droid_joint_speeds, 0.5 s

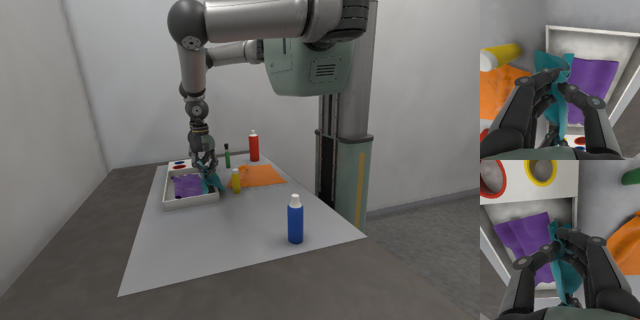R joints 94 49 -124 118 -62 -11 -25, 415 -254 86, -1 0 -100, -100 -1 1, 2, tips 0 -7 143, 23 4 144, 0 12 147, -23 5 145. L joints 93 -6 -117 94 -63 1 9, 410 -76 92, -1 1 -100, 100 0 -1, 0, tips 0 5 143, 23 -2 144, 0 -12 147, -23 -3 144. Torso joints 759. Base. Camera 458 780 394, -20 -93 -30, -97 23 -8

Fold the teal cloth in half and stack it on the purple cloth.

[-0.16, -0.15, 0.01, -0.37, 0.13, 0.05, -0.18, 1.00, 0.000, 0.000, 0.000, 0.000, 0.000, 0.000, 0.000, 0.000, 0.000, 0.000, 0.000, 0.000, -0.14, -0.06, -0.14, -0.39, 0.12, 0.05, -0.27, 1.00, 0.000, 0.000, 0.000, 0.000, 0.000, 0.000, 0.000, 0.000, 0.000, 0.000, 0.000, 0.000, 0.000, 0.000, 0.000, 0.000]
